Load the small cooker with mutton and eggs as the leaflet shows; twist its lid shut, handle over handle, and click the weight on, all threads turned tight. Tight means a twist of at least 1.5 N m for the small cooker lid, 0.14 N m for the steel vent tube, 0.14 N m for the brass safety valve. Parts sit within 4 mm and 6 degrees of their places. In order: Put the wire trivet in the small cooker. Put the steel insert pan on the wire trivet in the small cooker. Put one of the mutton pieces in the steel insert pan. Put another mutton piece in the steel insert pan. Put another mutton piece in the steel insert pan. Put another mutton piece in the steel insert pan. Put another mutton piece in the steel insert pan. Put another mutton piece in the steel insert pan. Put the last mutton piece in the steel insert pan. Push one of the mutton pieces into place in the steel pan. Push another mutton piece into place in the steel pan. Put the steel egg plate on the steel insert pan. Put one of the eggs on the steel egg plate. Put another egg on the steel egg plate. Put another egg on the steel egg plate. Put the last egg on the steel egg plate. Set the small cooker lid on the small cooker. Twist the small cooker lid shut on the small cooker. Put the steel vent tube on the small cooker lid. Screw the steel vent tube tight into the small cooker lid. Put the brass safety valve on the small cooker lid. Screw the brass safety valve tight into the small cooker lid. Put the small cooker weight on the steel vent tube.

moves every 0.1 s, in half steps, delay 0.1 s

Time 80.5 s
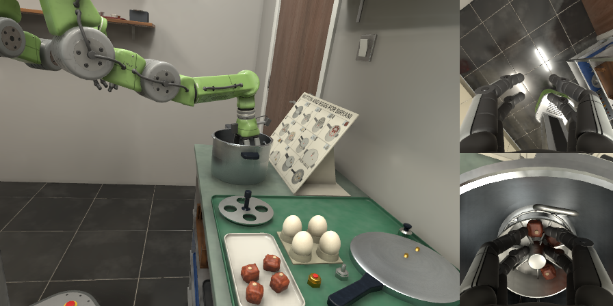C520 R526591492514599506542500409026t518480647i518522646m482520646r482480646e458527438 L373558586508598519591500459040t518528647i518472646m482472646r482528646e354524503

R499420498i500499500
R498408496t500498500i500501500m500501500r500499500
R497404490r500498500
R498412483499506503500t500498500i500501500m500502501
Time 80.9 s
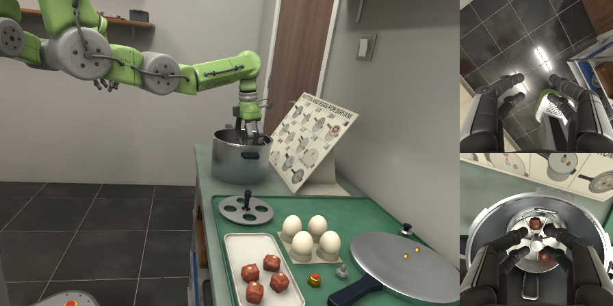C520 R526574492514599506542500409028t518479647i518522647m482520645r482480646e458521438 L372558586508598519591500459040t518528647i518472646m482472646r482528646e354524503

R497440477499524503500m500502501r500498500
R498468474499542503500
R497488468498554501500
R500492464500556500500
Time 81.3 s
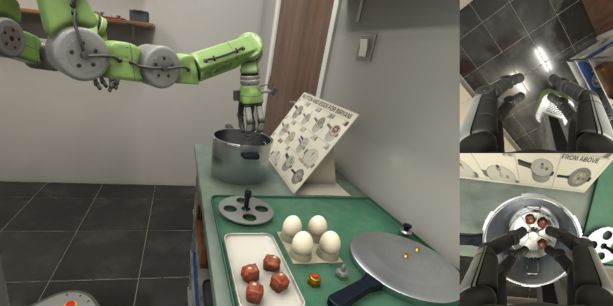C520 R526565487514599503518500402029t518478647i518523647m482522646r482478646e458519437 L372558586508598519591500459040t518528647i518472646m482472646r482528646e354524503

R497498459500558500500
R496498457501558502500
R496498457498558501500
R498500456498556501500
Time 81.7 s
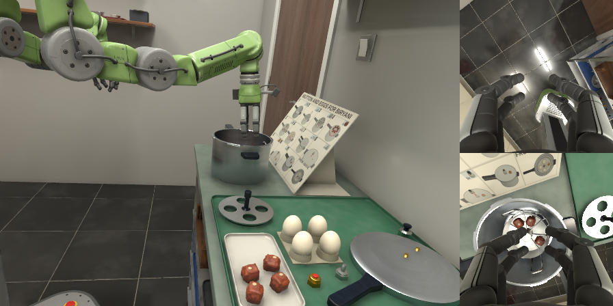C520 R525565479514599497477500403029t518478647i518523647m482522646r482478646e457520434 L372558585508598519591500459040t518528647i518472646m482472646r482528646e354524503

R499500458498556501500
R499500458501556502500
R496498457501558502500
R498498456500558500500
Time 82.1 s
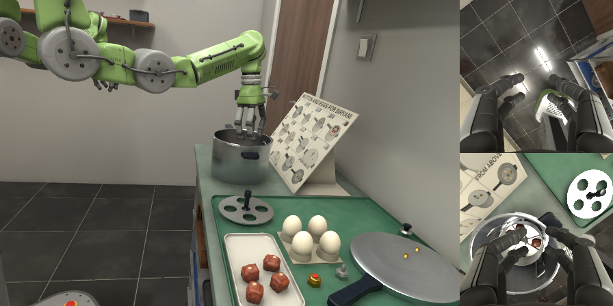C520 R525565470511599492441500419029t518478647i518523647m482522646r482478646e457522432 L373558586508598519591500459040t518528647i518472646m482472646r482528646e354524503

R498500456500556500500
R498500456500556500500
R497500459501556502500
R497502459499558503500
